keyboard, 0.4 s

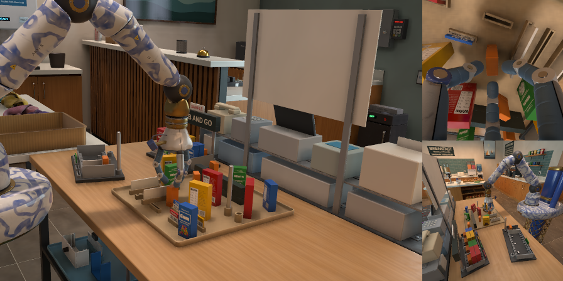R -80 412 1132, -1 100 0, -38 -1 93, 29, tips 0 -23 147, 20 11 147, -19 11 147. Base. Camera 491, 1 25 97, 100 -5 0

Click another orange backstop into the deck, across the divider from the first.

> f15 x1
